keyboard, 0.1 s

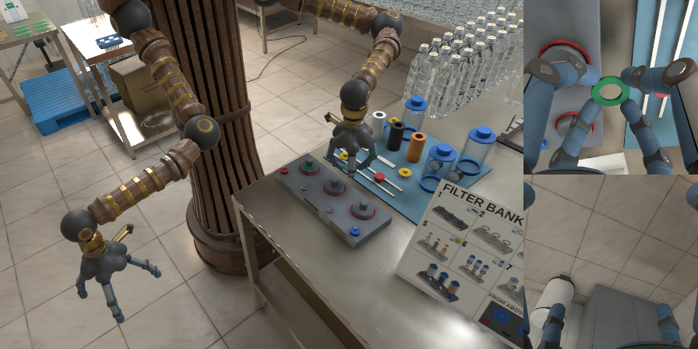R -504 931 532, 0 100 0, 27 0 -96, 195, tips 0 -110 179, 109 0 179, 0 109 179, -109 0 179. L 233 814 867, 6 100 4, 16 -5 99, 40, tips 0 29 178, 30 0 178, 0 -31 179, -31 0 178. Base. Camera 924, -6 69 72, 100 8 0

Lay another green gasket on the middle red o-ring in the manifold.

L> a16 r1 s10 x15
